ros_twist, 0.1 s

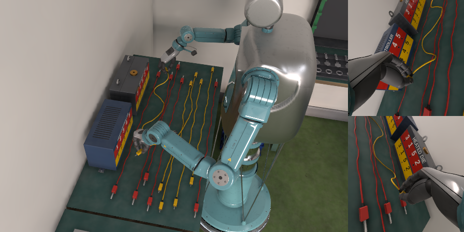R 456 -305 863, 8 -11 -99, 79 62 0, 7, tips 16 36 124, 24 57 126, 6 58 126. L 454 227 862, 8 11 -99, -79 62 1, 7, tips 16 -35 125, 24 -58 125, 7 -58 126. Base. Camera 181 1093 2048, 11 -67 -73, -98 -19 3

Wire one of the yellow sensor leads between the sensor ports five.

right_twist: {linear: {x: 0.017, y: 0.140, z: 0.019}, angular: {x: -0.01, y: -0.04, z: 0.72}}
right_gripper: {position: 0.000}
right_thumb: {thumb_x: 0.000, thumb_y: 0.000, thumb_z: 0.000}
right_index: {index_x: 0.000, index_y: 0.000, index_z: 0.000}
right_middle: {middle_x: 0.000, middle_y: 0.000, middle_z: 0.000}
left_twist: {linear: {x: 0.010, y: -0.146, z: 0.029}, angular: {x: -0.05, y: 0.00, z: -0.72}}
left_gripper: {position: 0.000}
left_thumb: {thumb_x: 0.000, thumb_y: 0.000, thumb_z: 0.000}
left_index: {index_x: 0.000, index_y: 0.000, index_z: 0.000}
left_middle: {middle_x: 0.000, middle_y: 0.000, middle_z: 0.000}
cmd_vel: {linear: {x: 0.000, y: 0.000}, angular: {z: 0.00}}
